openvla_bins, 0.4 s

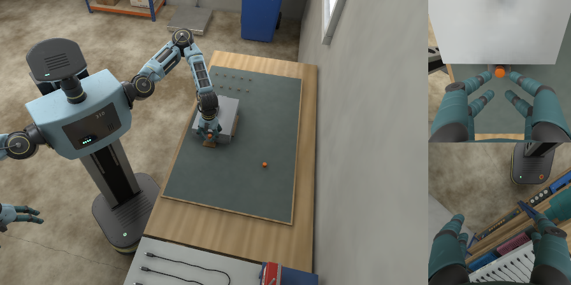R -628 276 920, -1 60 80, 78 -50 39, 112, tips 19 -66 131, 19 66 131, -19 66 131, -19 -66 131. L -24 -31 1326, -1 61 80, 97 19 -14, 27, tips 19 23 130, 19 -20 131, -19 -17 131, -19 17 131. Base. Camera 1135, 1 -61 -80

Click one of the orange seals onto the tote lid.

128 128 128 128 128 128 255 128 128 128 128 128 128 128 128 128 128 128 128 128 128 127 128 128 128 44 128 123 128 128 132 128 128 131 128 128 125 128 128 128 128
